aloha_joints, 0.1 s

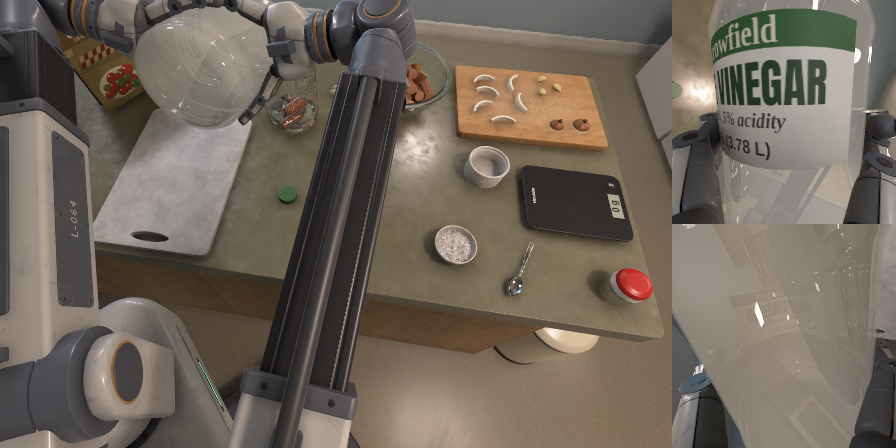R joints -41 100 273 72 -92 122, 415 459 335, -61 73 -31, -11 -46 -88, 126, tips 0 -74 145, 12 78 142, -12 95 134. L joints 68 103 83 76 -114 101, 402 469 324, 69 -65 -31, 29 -14 95, 126, tips 0 86 139, 12 -65 149, -12 -63 149. Torso joints 692. Camera 277 -5 667, 28 37 -88, 81 -59 1
[1.192, 1.790, 0.083, 1.321, -1.988, 1.768, 1.00, 0.000, 0.086, 0.139, 0.012, -0.065, 0.149, -0.012, -0.063, 0.149, -0.719, 1.744, 0.273, 1.261, -1.605, 2.131, 1.00, 0.000, -0.074, 0.145, 0.012, 0.078, 0.142, -0.012, 0.095, 0.134, 0.692]

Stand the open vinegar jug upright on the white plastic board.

[1.184, 1.787, 0.073, 1.312, -1.955, 1.716, 0.94, 0.000, 0.074, 0.146, 0.012, -0.038, 0.152, -0.012, -0.034, 0.152, -0.733, 1.737, 0.263, 1.251, -1.578, 2.088, 1.00, 0.000, -0.045, 0.153, 0.012, 0.045, 0.150, -0.013, 0.088, 0.140, 0.692]
